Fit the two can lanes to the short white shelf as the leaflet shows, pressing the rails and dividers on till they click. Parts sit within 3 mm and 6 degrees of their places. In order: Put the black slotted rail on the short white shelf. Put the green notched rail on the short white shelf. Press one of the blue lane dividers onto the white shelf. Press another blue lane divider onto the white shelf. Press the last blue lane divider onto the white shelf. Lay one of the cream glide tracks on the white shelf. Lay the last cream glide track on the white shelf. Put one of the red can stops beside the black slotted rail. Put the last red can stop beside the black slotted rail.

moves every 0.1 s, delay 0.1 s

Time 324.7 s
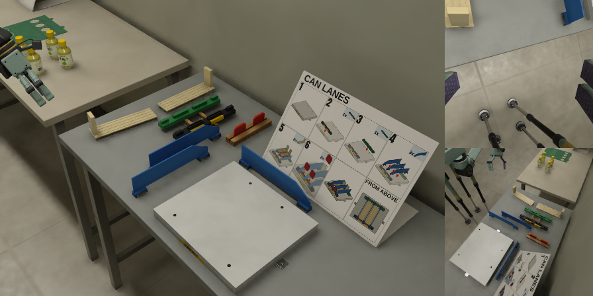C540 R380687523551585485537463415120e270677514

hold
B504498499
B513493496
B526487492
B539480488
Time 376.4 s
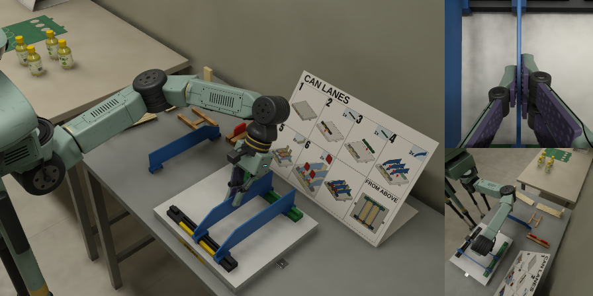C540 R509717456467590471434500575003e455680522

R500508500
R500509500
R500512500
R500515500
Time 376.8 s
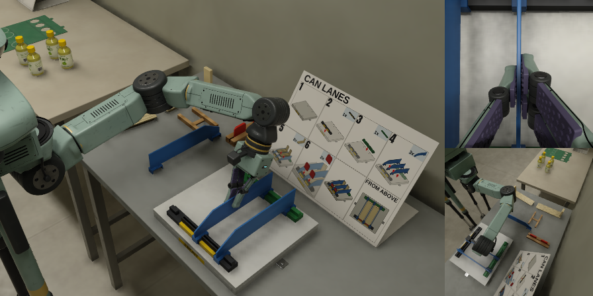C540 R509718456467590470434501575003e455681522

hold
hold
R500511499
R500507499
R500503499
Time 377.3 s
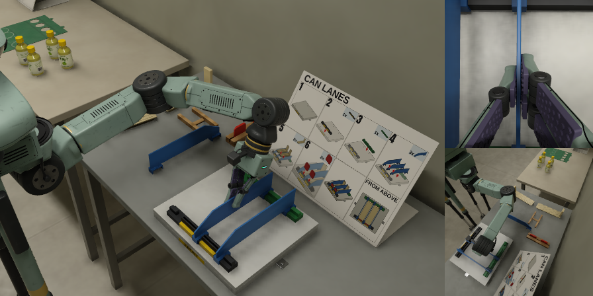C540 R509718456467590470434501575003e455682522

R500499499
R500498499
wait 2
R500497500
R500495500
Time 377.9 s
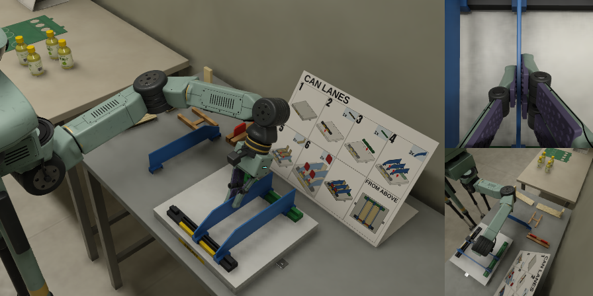C540 R509718456467590471434500575003e455681522

R500493500
R500494500
hold
hold
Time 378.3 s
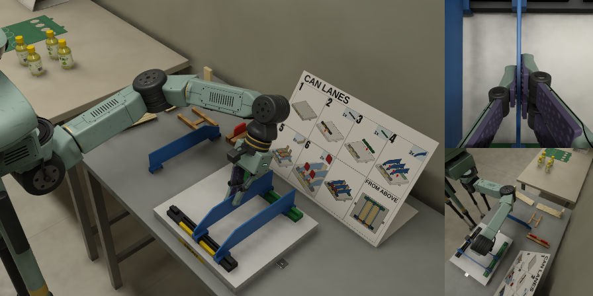C540 R509716456467590471434500575003e455680522

hold
R500504500
R500508500
R500509500
R500509500
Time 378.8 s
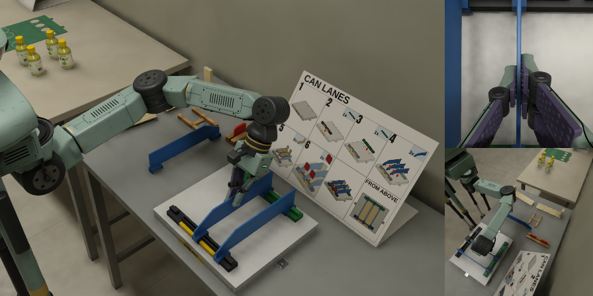C540 R509718456467590471434500575003e455681522

R500511500
R500515500
hold
hold
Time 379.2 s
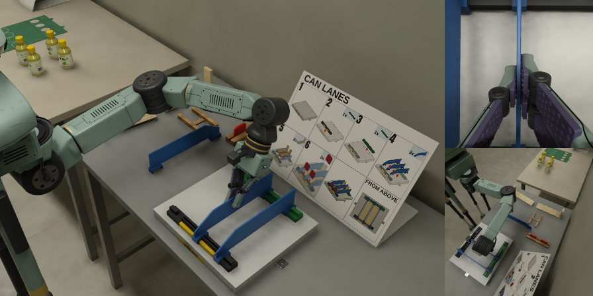C540 R509718456467590470434501575003e455682522

hold
R500511499
R500507499
R500503499
R500500499
R500499499
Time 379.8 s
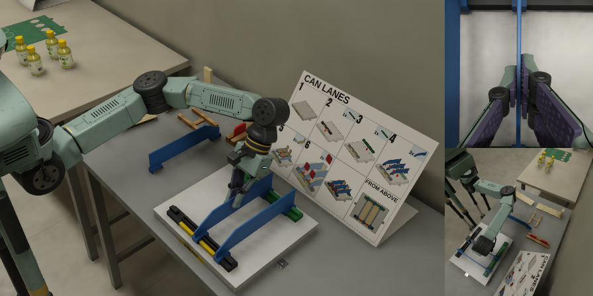C540 R509718456467590471434500575003e455682522

hold
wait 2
R500500499500500500512
hold
hold
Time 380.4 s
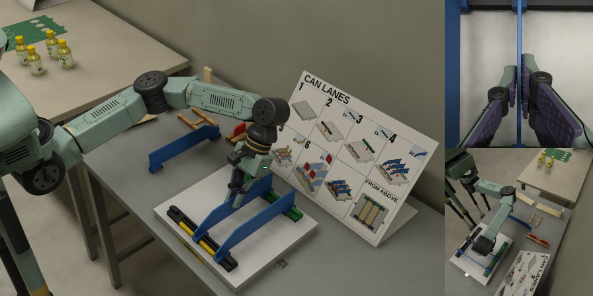C540 R509718456467590471434500575008e455682522

hold
hold
hold
R500486500e498489498
R498472503501500499500
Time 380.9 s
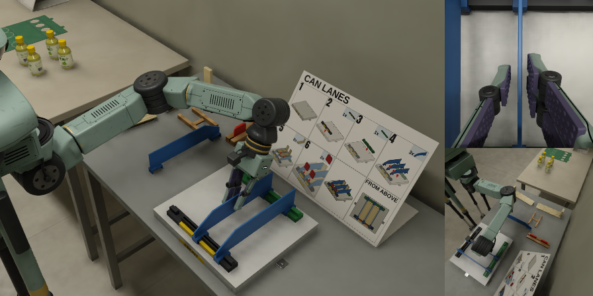C540 R509718456467590471434500575018e455681522

R489470517504500495500
R479477533508500491512
R472486544511500488500
R469492546512500487500
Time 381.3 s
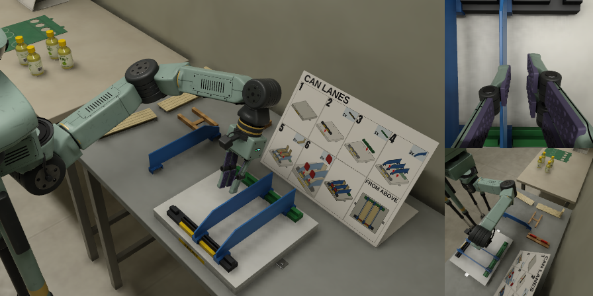C540 R505707463474594477434500575019e448673526

R469496547512500488500
R469498548512500488500
R469499548512500487500
R469500547512500487500e442496523
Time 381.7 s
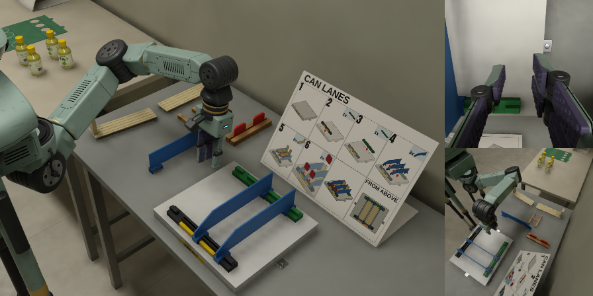C540 R492705483493600494434500575030e426667541

R469500548512500487500e439499520
R470500547512500488500e439503516
R469500548512500488500
R470500545512500488500
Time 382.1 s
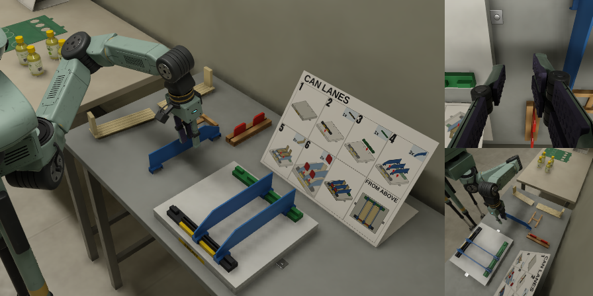C540 R479705504514598511434501575030e400667550

R475500538510500490500
R482500528507500493500
R491500515504500497500
hold
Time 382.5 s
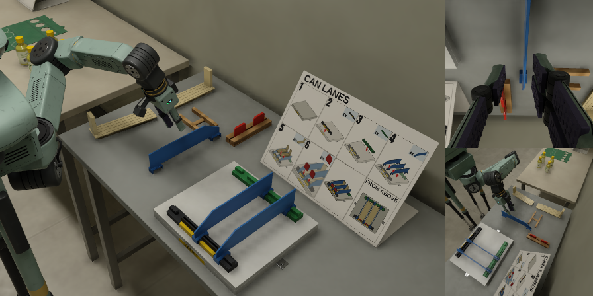C540 R468705520529593525434501575030e378673553

R500500500
hold
R500501500
R503508502
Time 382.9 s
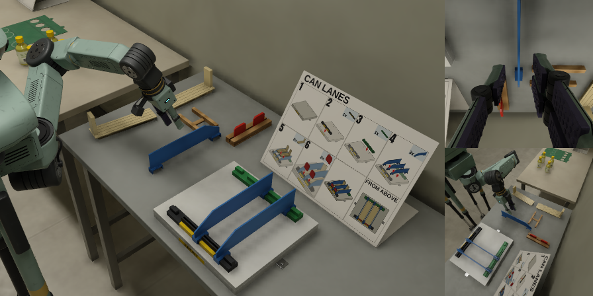C540 R467705521529592526434500575030e377674553

R506516504
R508523507
R508526507
R508527507
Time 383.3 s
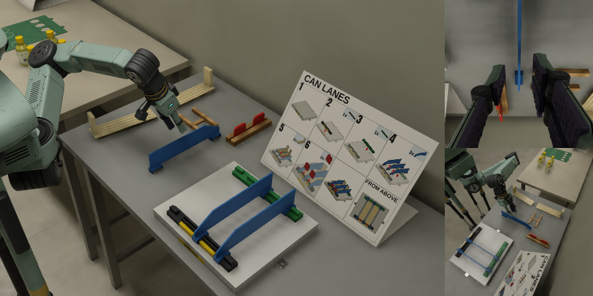C540 R469711523529592526434500575030e377676554

R508527508
R507524507
R506519505
R504514504
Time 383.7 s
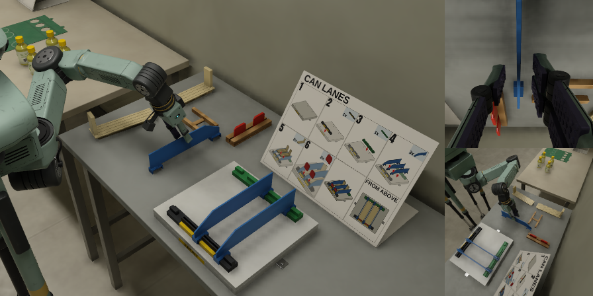C540 R473722526529592526434500575030e378682555

R503510503
R502505501
hold
R500500500
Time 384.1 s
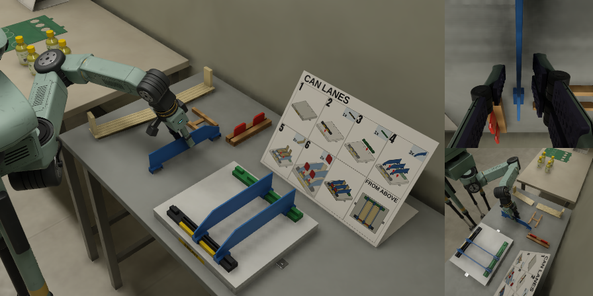C540 R474727527529592526434500575030e379684556

R499500500500500500470
hold
hold
hold
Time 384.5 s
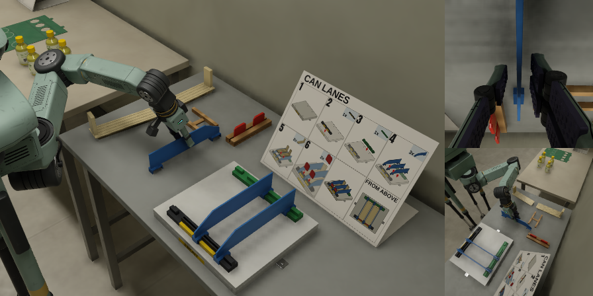C540 R474726527529592526434500575022e379684556

hold
hold
hold
hold
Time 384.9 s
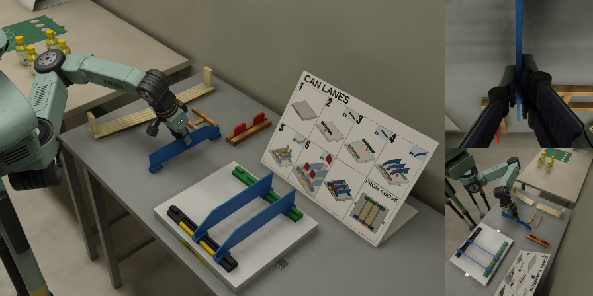C540 R474726527529592526434500575004e379684556

hold
hold
hold
hold
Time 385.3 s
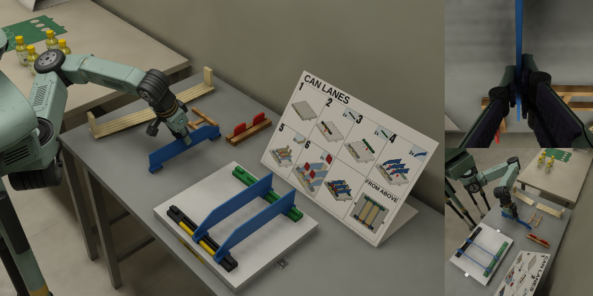C540 R474727527529592526434500575003e379684556

R501486500500499500500
R501471499500497500500
R502463495500492500500
R503463491500486500500
